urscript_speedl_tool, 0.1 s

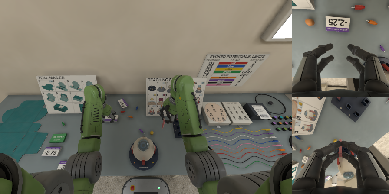R 123 590 333, -12 99 -9, 58 0 -81, 0, tips 19 -4 146, 18 8 146, -18 11 146, -18 -11 146. L -248 662 366, -1 100 0, 100 1 2, 36, tips 18 26 147, 18 -26 147, -18 -26 147, -18 26 146. Base. Head 0 50. Camera 787, 0 77 64, 100 0 0

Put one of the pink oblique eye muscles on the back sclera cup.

speedl(in_tool([-0.216, 0.036, 0.101, -0.08, 0.00, -0.45]), a=5) # right
rq_move(255) # right
set_thumb([0.000, 0.000, 0.000]) # right
set_index([0.000, 0.000, 0.000]) # right
set_middle([0.000, 0.000, 0.000]) # right
set_ring([0.000, 0.000, 0.000]) # right
speedl(in_tool([-0.004, -0.002, -0.002, 0.00, 0.00, 0.00]), a=5) # left
rq_move(183) # left
set_thumb([0.000, 0.000, 0.000]) # left
set_index([0.000, 0.000, 0.000]) # left
set_middle([0.000, 0.000, 0.000]) # left
set_ring([0.000, 0.000, 0.000]) # left
set_base([0.000, 0.000, 0.00])
set_head([0.00, 0.00])
